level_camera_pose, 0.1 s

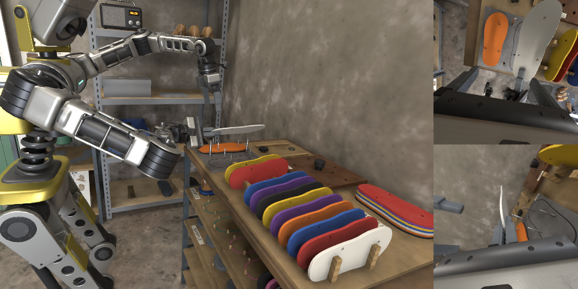R 21 291 925, 90 3 43, 23 82 -52, 3. L -4 198 980, 19 98 8, 38 0 -93, 110. Base. Camera 439, 2 35 94, 100 -7 0
R505573481590503543523582448003 L499550495519598508538500407110 B500500500

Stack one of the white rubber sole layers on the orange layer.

R501574492590502544518590460000
